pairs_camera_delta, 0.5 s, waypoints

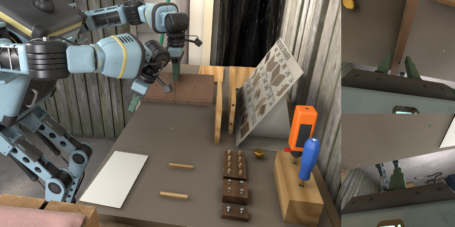R -131 -21 991, -41 77 50, -17 47 -86, 0. L 23 -154 1170, 1 89 46, -17 46 -87, 40. Base. Camera 551, 0 -89 -46

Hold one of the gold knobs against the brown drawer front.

R: position x=+0 y=+0 z=+0 grip=+1 | L: position x=+17 y=-55 z=-3 rotation rx=-6.2 ry=-19.2 rz=-8.5 | base forward=+0 left=+0 turn_left=+0.0
